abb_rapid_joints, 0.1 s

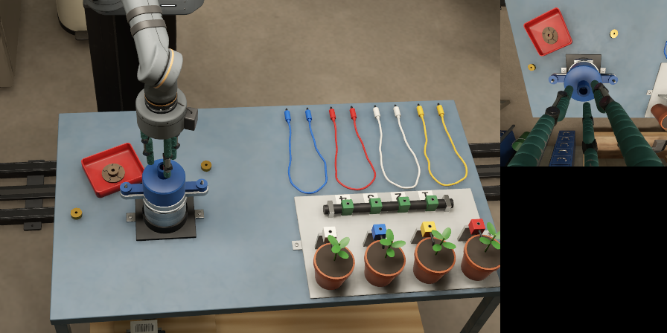R joints 14 -31 38 77 -21 76 -49, 627 88 222, 1 1 -100, -70 71 0, 42. Torso joints 823. Camera 1650 99 1634, -58 10 -81, 7 99 7
MoveAbsJ [13.9,-30.6,37.9,77.3,-21.0,75.7,-49.3], vmax, fine, tool0;
g_MoveTo 41.8;
Set_torso [822.7];

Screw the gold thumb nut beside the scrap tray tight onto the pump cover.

MoveAbsJ [15.4,-30.0,36.2,76.9,-22.0,78.5,-57.5], vmax, fine, tool0;
g_MoveTo 38.9;
